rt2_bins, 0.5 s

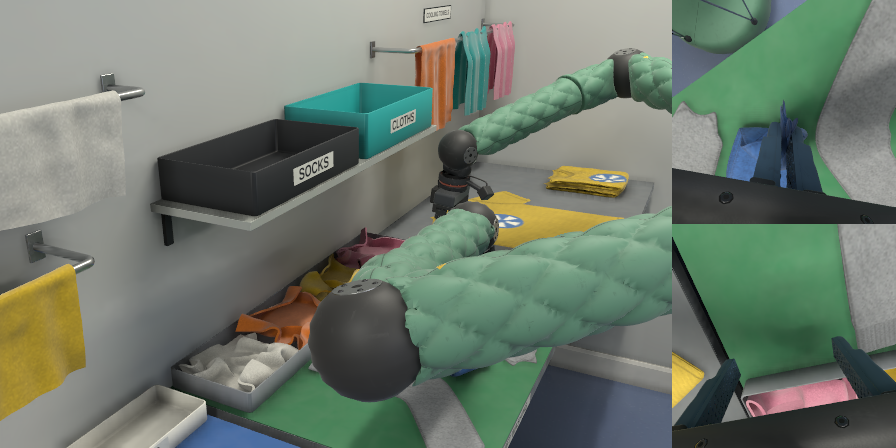R 709 -284 102, 9 0 -100, 0 100 0, 90. L 510 116 79, -8 0 -100, 71 70 -6, 7. Base. Camera 206 1148 684, 46 -82 -34, -88 -48 -1

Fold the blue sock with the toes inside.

0 128 127 128 128 128 128 45 163 94 135 169 167 144 244 128 128 128
